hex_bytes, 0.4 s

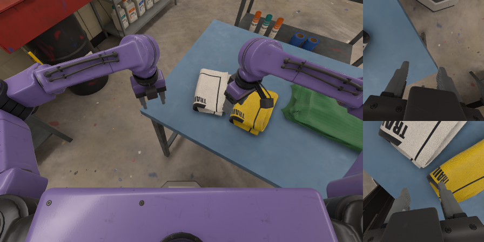R 182 474 303, 0 100 0, 82 0 58, 56. L -99 474 316, 0 100 0, -95 0 -32, 55. Base. Head 0 63. Camera 1431, 0 89 45, 100 0 0

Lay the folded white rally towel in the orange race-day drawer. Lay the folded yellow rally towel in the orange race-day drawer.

8067FC80480080080068180080A80880080080069BA597E66E2800800
